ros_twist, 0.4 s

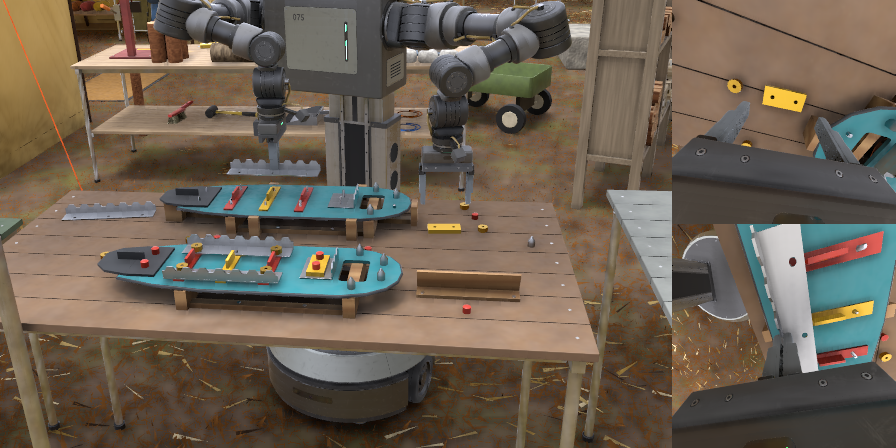R 399 2 116, 0 0 -100, 94 33 0, 2. L 370 442 82, 0 0 -100, 40 -92 0, 92. Base. Camera 1886 961 734, -81 -43 -41, -46 89 -3

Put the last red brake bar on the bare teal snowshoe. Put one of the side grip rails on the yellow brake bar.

right_twist: {linear: {x: 0.000, y: 0.000, z: 0.000}, angular: {x: 0.00, y: 0.00, z: 0.00}}
right_gripper: {position: 0.000}
left_twist: {linear: {x: 0.000, y: 0.001, z: -0.011}, angular: {x: 0.00, y: 0.00, z: 0.00}}
left_gripper: {position: 0.092}
cmd_vel: {linear: {x: 0.000, y: 0.000}, angular: {z: 0.000}}
